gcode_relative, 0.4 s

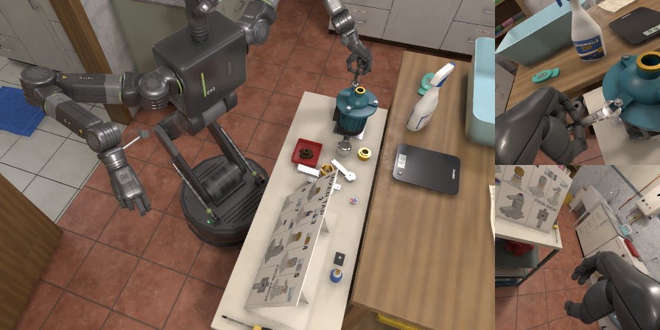R 262 -471 1046, 11 -11 -99, 98 -16 12, 35, tips 15 22 125, 24 72 126, 6 72 125, -10 40 66, -21 39 60. L 326 506 955, 6 -19 -98, -84 -53 5, 2, tips 18 -34 107, 19 -56 109, 7 -45 63, -10 -43 56, -22 -42 51. Base. Camera 876 -569 1976, -44 37 -82, 69 72 -4

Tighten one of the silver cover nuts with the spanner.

T1 G91 G1 X0.0 Y0.0 Z0.0 A0.0 B0.0 C0.0 S35.6
T2 G91 G1 X0.7 Y0.8 Z-0.1 A0.0 B-0.1 C-0.7 S0.0
